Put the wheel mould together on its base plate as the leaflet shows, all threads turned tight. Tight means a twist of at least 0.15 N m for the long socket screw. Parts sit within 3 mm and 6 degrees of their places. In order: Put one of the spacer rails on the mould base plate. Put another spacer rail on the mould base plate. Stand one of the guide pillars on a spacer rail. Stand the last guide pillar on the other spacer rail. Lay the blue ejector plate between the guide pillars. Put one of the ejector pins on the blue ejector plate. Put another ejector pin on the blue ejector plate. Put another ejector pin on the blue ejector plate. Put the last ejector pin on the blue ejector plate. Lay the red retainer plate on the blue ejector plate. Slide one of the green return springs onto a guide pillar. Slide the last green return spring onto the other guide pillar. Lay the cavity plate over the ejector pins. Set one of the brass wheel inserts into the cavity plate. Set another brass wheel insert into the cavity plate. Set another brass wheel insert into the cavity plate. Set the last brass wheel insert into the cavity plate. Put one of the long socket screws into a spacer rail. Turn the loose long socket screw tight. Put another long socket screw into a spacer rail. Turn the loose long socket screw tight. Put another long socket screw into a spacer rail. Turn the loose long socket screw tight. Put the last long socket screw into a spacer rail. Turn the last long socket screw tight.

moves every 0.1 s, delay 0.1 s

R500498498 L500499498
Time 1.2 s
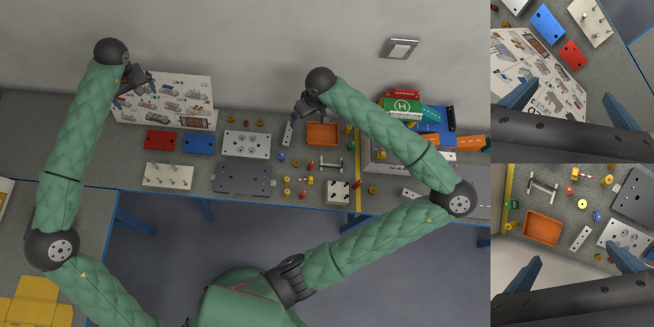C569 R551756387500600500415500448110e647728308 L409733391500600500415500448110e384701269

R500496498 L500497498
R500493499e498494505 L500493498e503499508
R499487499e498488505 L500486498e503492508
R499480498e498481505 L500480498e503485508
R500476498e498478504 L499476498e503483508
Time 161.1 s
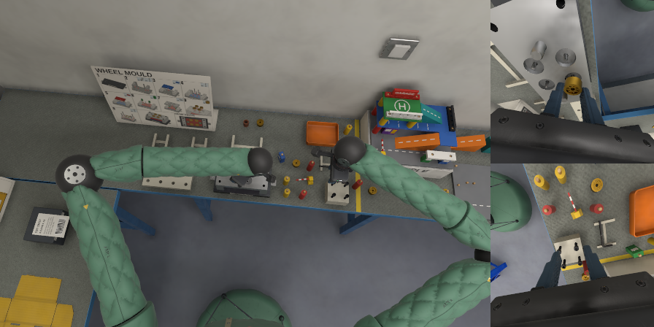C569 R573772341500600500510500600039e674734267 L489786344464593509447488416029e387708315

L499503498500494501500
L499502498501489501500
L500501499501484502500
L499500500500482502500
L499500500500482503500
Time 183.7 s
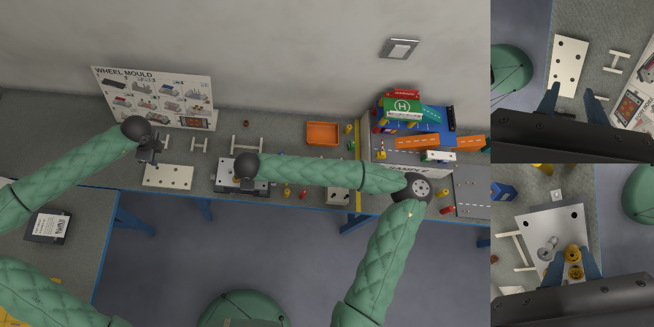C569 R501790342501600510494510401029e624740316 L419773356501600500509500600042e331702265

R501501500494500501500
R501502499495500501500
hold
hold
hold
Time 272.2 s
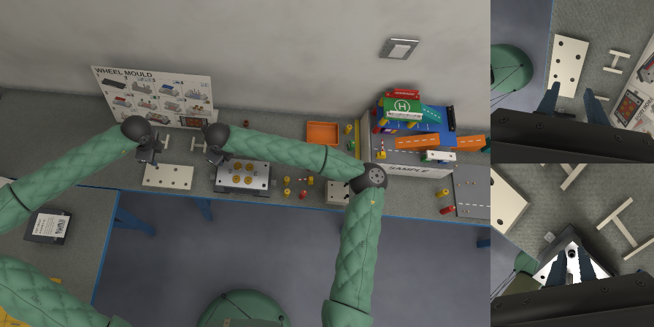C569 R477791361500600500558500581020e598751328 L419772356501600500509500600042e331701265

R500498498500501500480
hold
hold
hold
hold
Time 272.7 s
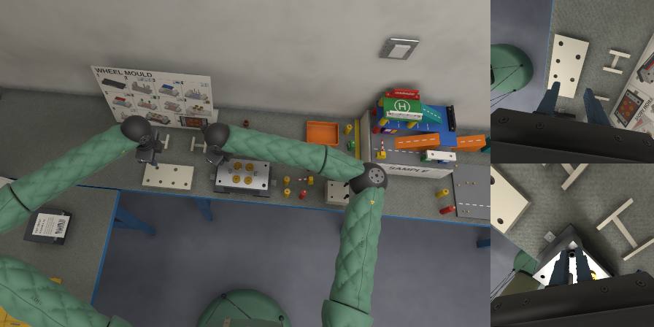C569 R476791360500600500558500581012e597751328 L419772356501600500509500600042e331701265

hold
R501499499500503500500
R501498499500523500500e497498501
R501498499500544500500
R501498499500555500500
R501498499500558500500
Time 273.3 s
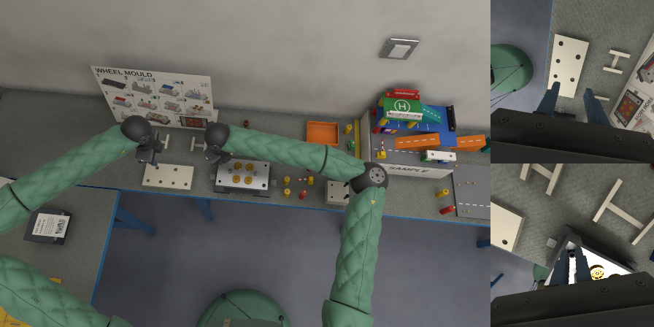C569 R476791360500600500586500551012e598750328 L419772356501600500509500600042e331701265

R501498499500557500500e497501501
R501497499500557500500
R501497499500558500500
R501497499500559500500
R502497499500559500500e497500501
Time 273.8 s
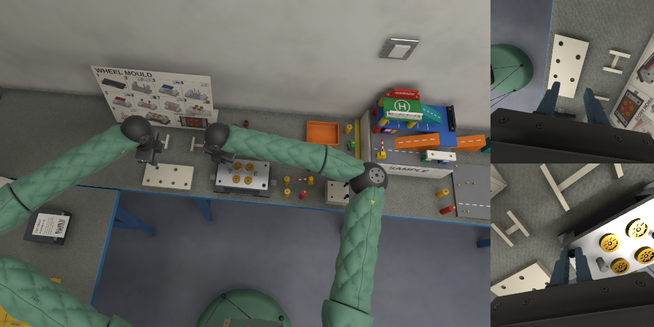C569 R476791360500600500588500452012e598750328 L418773356501600500509500600042e331701265

R502497499500558499500
R502497499500558499500
R502497499500558499500e496500502
R502497499500557500500
R502497499500559500500
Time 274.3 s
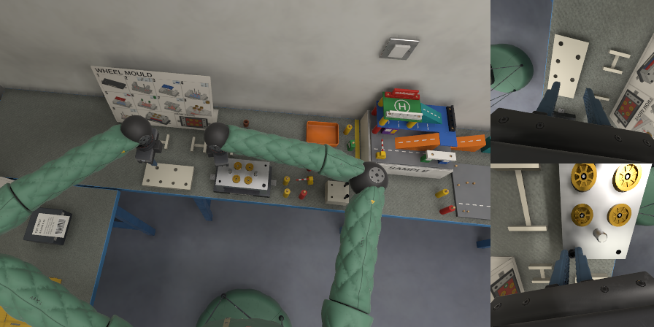C569 R476791360500600500503500400012e597750328 L418772356501600500509500600042e331701265

R502497499500558500500
R502497499500558499500e496500502
R502497498500557499500
R502497498500557500500
R502497498500558500500e498502501
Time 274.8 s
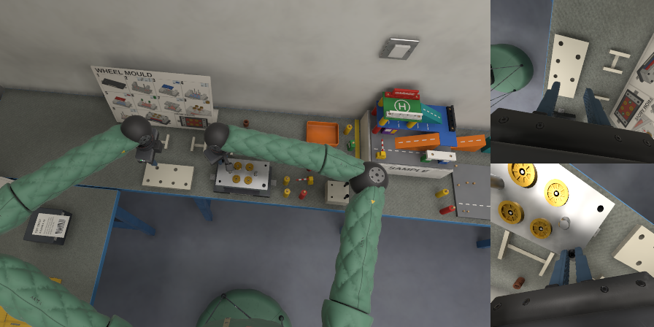C569 R476791361500600500415500447012e597749328 L419773356501600500509500600042e331701265

R502497498500558500500
R502497498500558500500
R501497498500558500500e496502502
R501496498500557500500
R501496498500557500500e496501502
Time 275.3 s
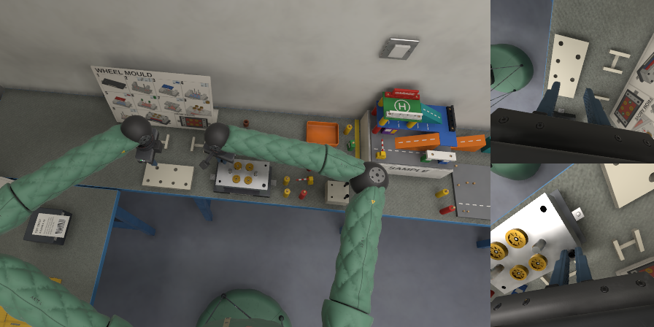C569 R476791361500600501412500547012e598749328 L419772356501600500509500600042e331701265

R501496498500558500500e496500501
R501496498500554500500e497500501
R501496498500534500500e497503501
R501496498500514500500e497504501
Re497503501
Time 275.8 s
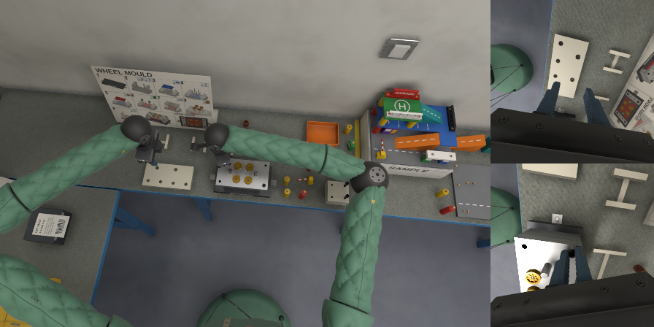C569 R476791361500600500475500597012e598749328 L419773356501600500509500600042e331701265

hold
R501496498500500500510
R501496499500500500508
hold
hold
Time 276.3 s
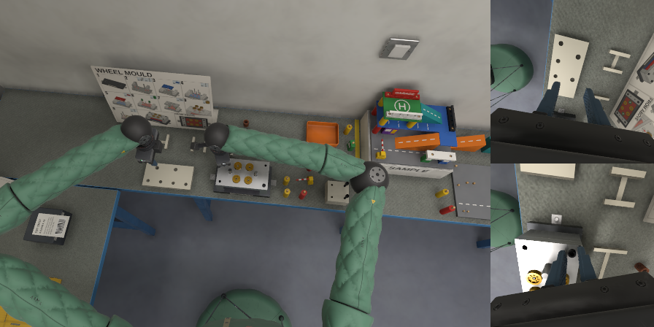C569 R476790361500600501475499597020e598748328 L419772356501600500509500600042e331701265

R501500499499495500500
R501500499499476500500
R501499499500456500500e497504502
R501499499500444500500
R501498499500443500500e497503502
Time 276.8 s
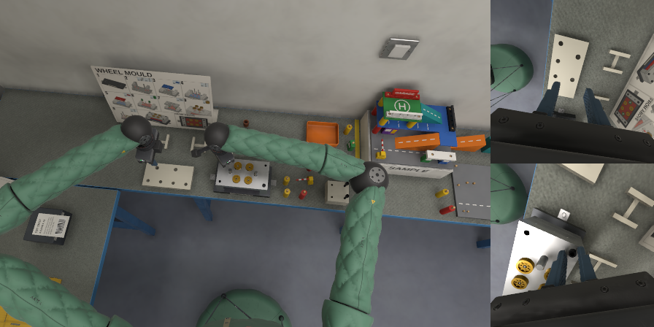C569 R476790361500600500437500578020e597749328 L419773356501600500509500600042e331701265

R500499499500443500500
R501498499500442501500e497502501
R501499499500442500500
R501498499500442500500
R500499498500442500500
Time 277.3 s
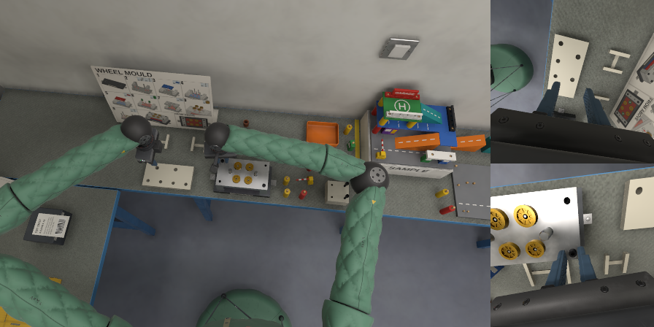C569 R476790361500600500401500486020e598749328 L419772356501600500509500600042e331701265

R501498499500441500500e497503501
R501498499500441500500
R501498499500443500500
R501499499500442500500e496501502
R501499499500443500500
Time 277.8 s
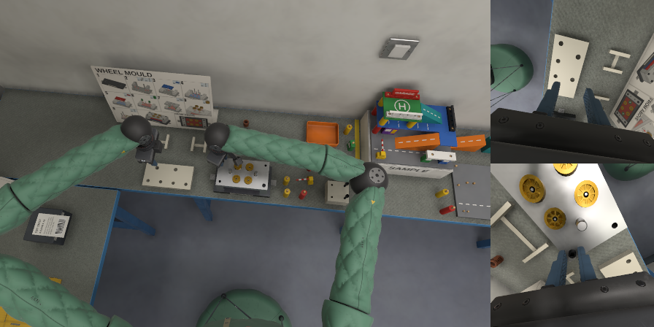C569 R476790360500600500462500407020e598750328 L419772356501600500509500600042e331701265

R501498499500442500500
R501499499500442500500
R501498499500441500500e497502501
R501498499500442500500
R500498499500443500500
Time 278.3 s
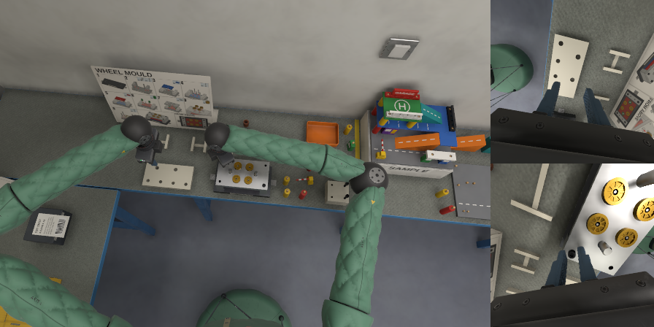C569 R477790360500600500561500421020e598750328 L419772356501600500509500600042e331701265

R500499499500442500500e497503501
R501499499500442500500
R501498499500443500500
R501499499500443500500e497503501
R501498499500443501500
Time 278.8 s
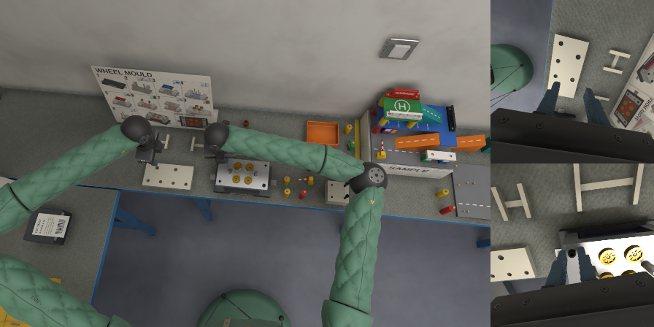C569 R476791360501600500599499511020e597750328 L419772356501600500509500600042e331701265

R501498499500441501500
R501499499500445500500e497503501
R501499499500466500500
R501498499500487500500
hold
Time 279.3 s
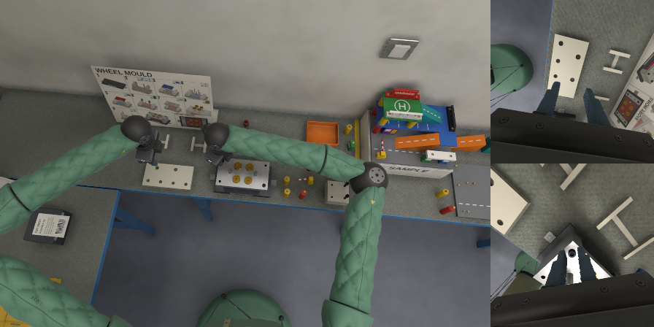C569 R476791360500600500559500581020e597749328 L419772356501600500509500600042e331701265

hold
R501499499500500500480
hold
hold
hold
hold
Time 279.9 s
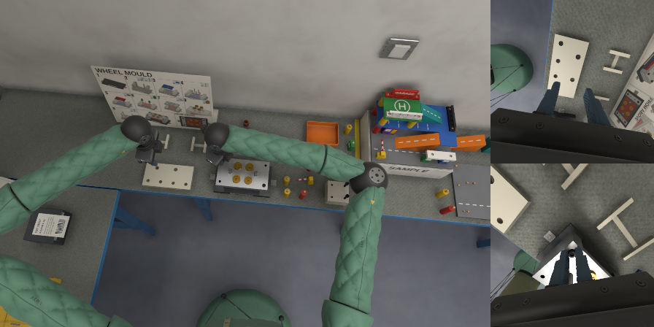C569 R476791360500600500558500581012e597750328 L419772356501600500509500600042e331701265

hold
R501498499501504500500
R501498499501523500500
R501498499500544500500
R501498499500555501500e497501501
R501497499501557500500
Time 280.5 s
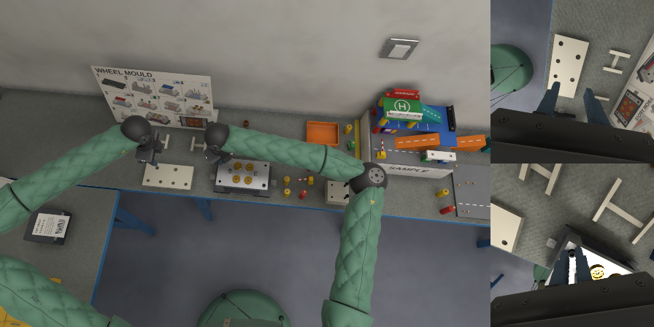C569 R476791360500600500587500550012e597750328 L418773356501600500509500600042e331701265

R501497499501557500500
R501498499500558500500
R501497499500558500500e497502501
R501497499500557500500
R502497499500558500500
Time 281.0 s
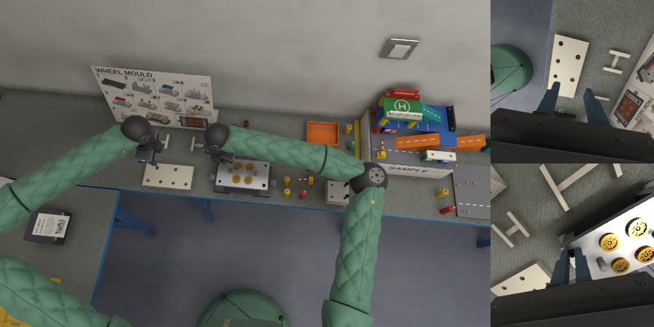C569 R476791360500600500587500452011e597750328 L419772356501600500509500600042e331701265

R502497499500558500500e497501501
R502497499500557500500
R502497499500558500500
R502497499500558499500e496500502
R502497499500558499500
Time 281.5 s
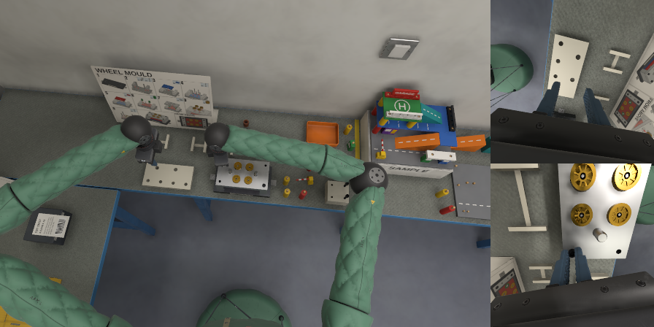C569 R476791361499600500502500400011e598750328 L418773356501600500509500600042e331701265

R502497499500558500500
R502497499500557500500e497503501
R502497498500557500500
R502497498500558500500e496500502
R502497498500557500500
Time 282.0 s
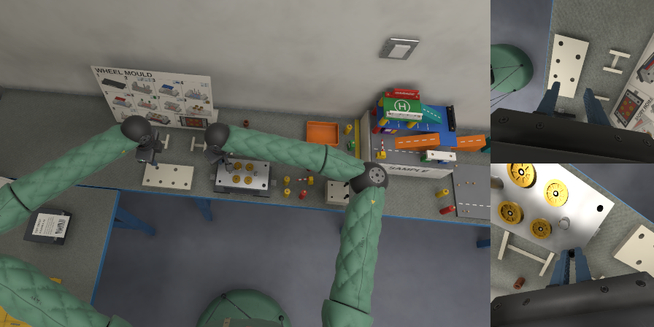C569 R476791361500600500415500447011e598750328 L419772356501600500509500600042e331701265

R502497498500559500500
R502497498500558500500e495502502
R501497499500558500500
R501497499500558500500e496501502
R502498499500559500500
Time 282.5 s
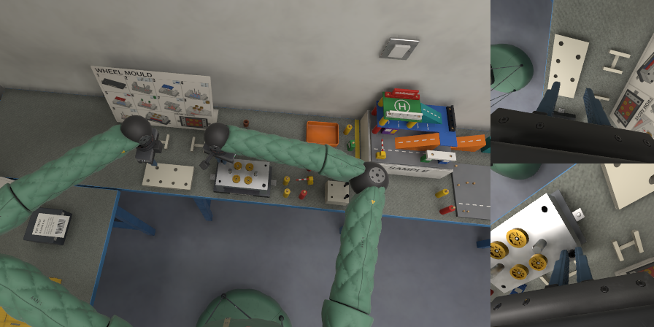C569 R476790360500600500411500546012e598749328 L419772356501600500509500600042e331701265

R502498499500558500500e497501502
R502498499500554500500
R501498498500535500500
hold
hold
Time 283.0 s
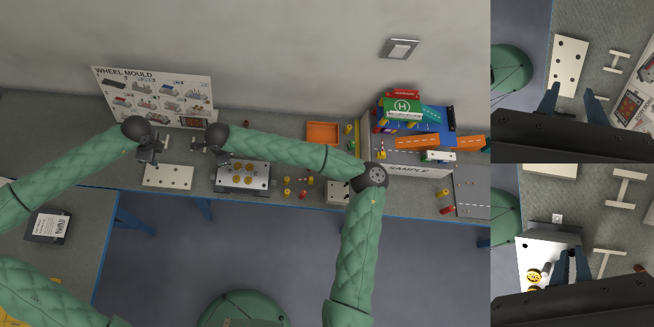C569 R476790361500600500474500597012e598749328 L419773356501600500509500600042e331701265

R501498498500500500500
hold
R501498498500500500516
hold
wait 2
R501498499
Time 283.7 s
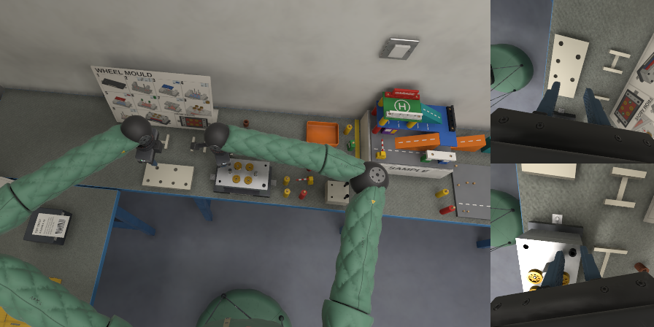C569 R477790360500600500475500597028e598749328 L419772356501600500509500600042e331701265

R500492500500499500500
R501485499500497500500
R506478498500491500500e501490500 Le503503506
R513477496500484501500
R523483493500473501500
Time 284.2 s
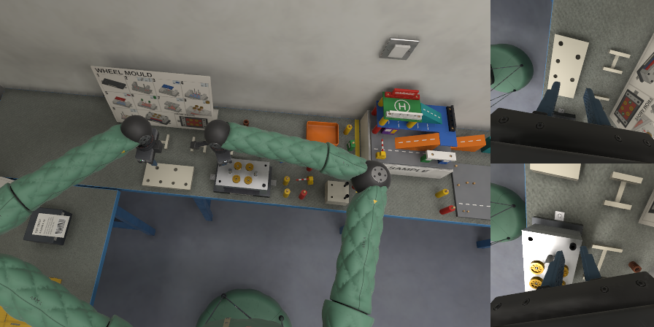C569 R478784360500600500466500594028e598746328 L418773356501600500509500600042e331701265

R533492490500463500500
R541498488500453499500
R542498487500448500500e534507486
R543498487499444500500e536506484
R543498487499444500500e534505483
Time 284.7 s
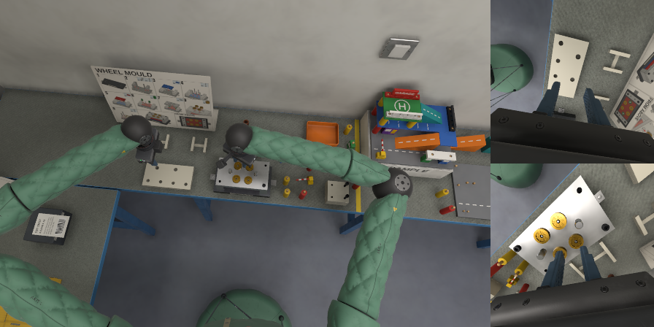C569 R496781355500600501411499545028e614746322 L419772356501600500509500600042e331701265

R543500487500444499500
R543499487500445500500
R542498488500446500500
R541499488500447499500e532506479
R540499488500448499500e531503478
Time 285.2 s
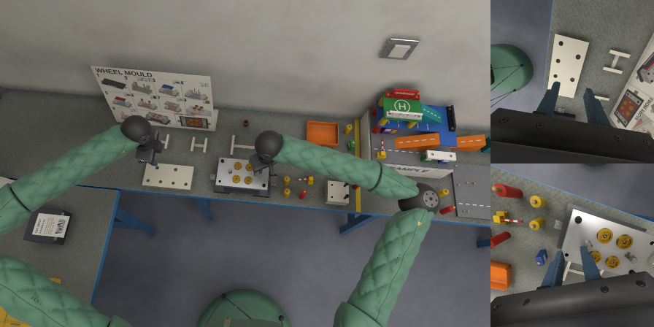C569 R517781349499600501413500450028e634749311 L419772356501600500509500600042e331701265

R541498487499447499500
R541498488499447500500
R540499488500448500500
R541499488500448500500
R539499488500449499500e527502473
